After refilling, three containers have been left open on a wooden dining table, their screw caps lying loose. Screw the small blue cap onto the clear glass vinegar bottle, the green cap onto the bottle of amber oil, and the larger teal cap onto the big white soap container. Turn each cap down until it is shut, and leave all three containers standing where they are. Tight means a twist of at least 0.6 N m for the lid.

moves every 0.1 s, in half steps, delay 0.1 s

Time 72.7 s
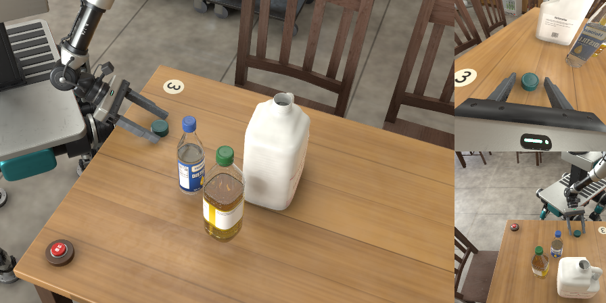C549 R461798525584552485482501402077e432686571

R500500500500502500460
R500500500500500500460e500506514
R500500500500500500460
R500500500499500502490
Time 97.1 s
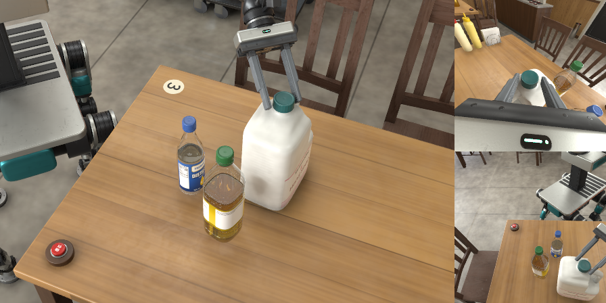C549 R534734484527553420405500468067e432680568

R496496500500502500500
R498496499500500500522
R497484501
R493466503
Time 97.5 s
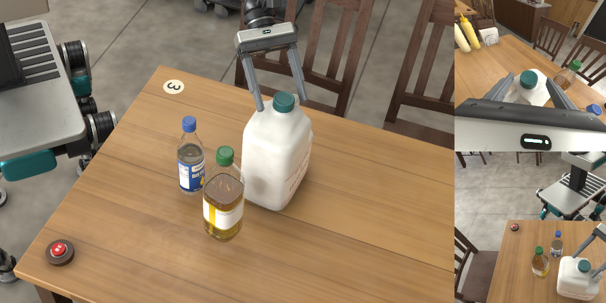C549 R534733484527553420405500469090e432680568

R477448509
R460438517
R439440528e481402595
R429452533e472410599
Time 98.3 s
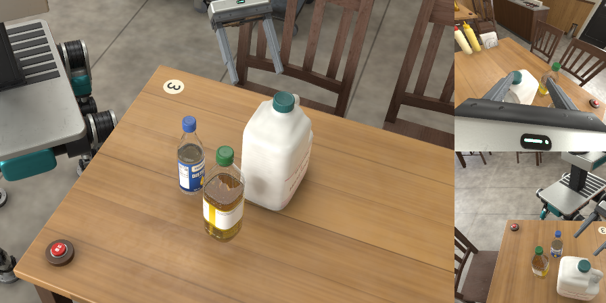C549 R519719491527553420405501468090e427657590

hold
hold
hold
hold
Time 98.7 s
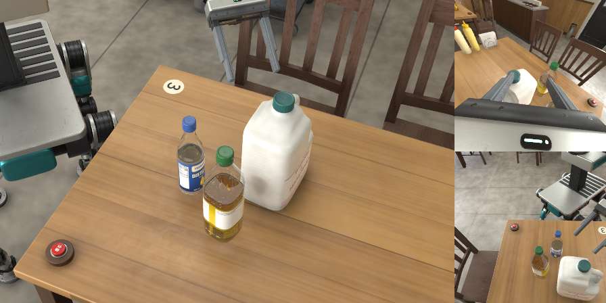C549 R518718491527553420405500469090e426655591

hold
hold
hold
hold
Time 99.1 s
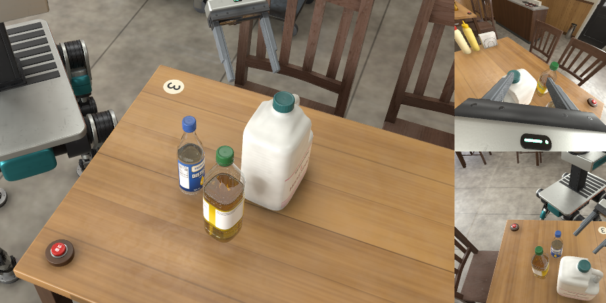C549 R518718491527553420405500469090e426655591

hold
hold
hold
hold
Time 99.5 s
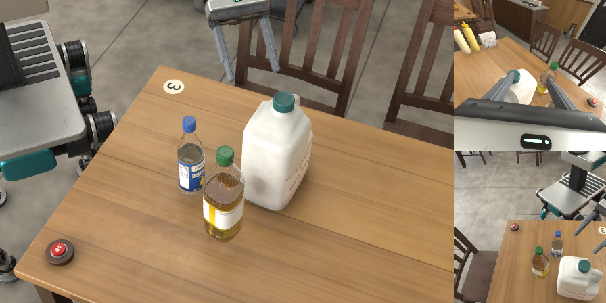C549 R518718491527553420405500469090e426655591

hold
hold
hold
hold
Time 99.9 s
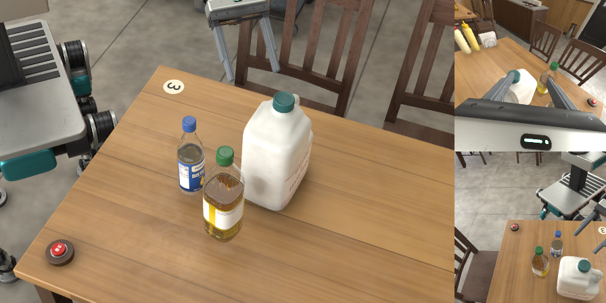C549 R518718491527553420405500469090e426655591

done
